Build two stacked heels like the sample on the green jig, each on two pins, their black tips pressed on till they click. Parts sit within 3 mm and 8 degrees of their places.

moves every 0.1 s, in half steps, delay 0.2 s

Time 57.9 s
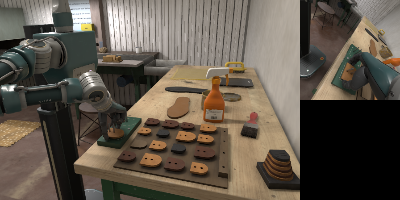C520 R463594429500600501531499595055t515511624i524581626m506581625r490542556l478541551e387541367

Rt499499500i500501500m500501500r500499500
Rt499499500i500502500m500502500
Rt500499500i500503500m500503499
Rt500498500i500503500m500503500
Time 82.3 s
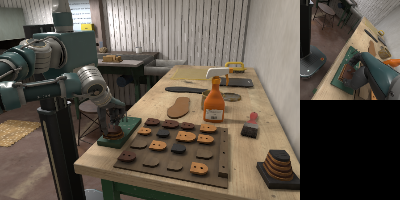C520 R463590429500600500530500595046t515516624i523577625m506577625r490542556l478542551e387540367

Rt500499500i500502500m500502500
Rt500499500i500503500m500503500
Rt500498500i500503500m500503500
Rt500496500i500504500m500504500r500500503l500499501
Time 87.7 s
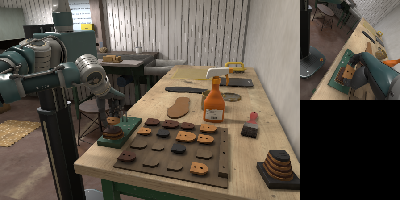C520 R463582429500600500531500595043t515517624i524575625m506575625r490542556l478542551e387538366

R498512502
R500512502
R500522502
R498530502
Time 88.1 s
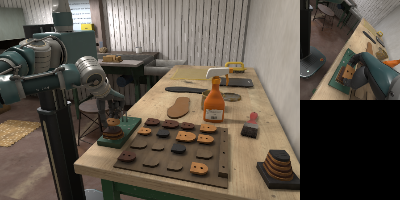C520 R462584429500600501530500595043t515517624i524575625m506575625r490542556l478542551e387538366

R498524502
hold
hold
hold
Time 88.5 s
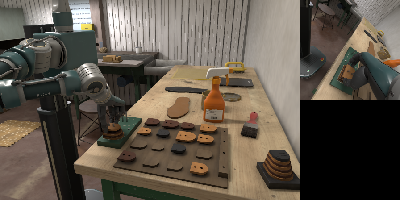C520 R462588429500600501530500595043t515517624i524575625m506575625r490542556l478542551e387540367

Rt500506499i500497499m500497499
Rt500499500i500499500m500499500
Ri500501500m500501500
Rt500499500i500502500m500502500
Rt500499500i500503500m500503500
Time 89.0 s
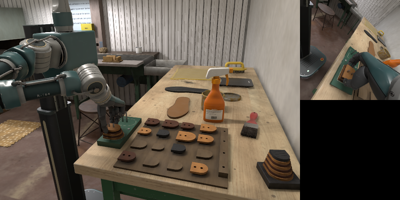C520 R463588429500600501530500595044t515516624i524575625m506575625r490542556l478542551e387540367

Rt500498500i500503500m500503500
Rt500496500i500504500m500505500r500500503l501498502
Ri500504500r500499504l500499502
Rt500498500r500497504l500499504
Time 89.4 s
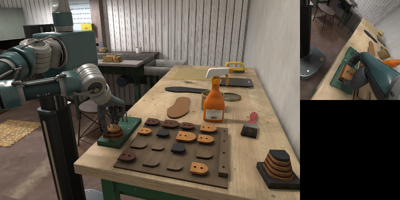C520 R463588429500600501530500595049t515514624i524578625m506579626r490542556l478542551e387540367

Rr500499505l500499503
R498488504r500499504l501498504
R498466504r500501503l501499503
R509454485t500501500i500499500m500499500r500500502l501499504
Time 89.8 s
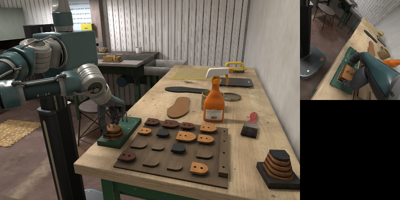C520 R463588429500600501530500595056t515511624i524582625m506582626r490540561l478540555e387540367

R525460452r500500502l500500502
R539478421500502500500l500500502
R546496407
R547516404e520502499
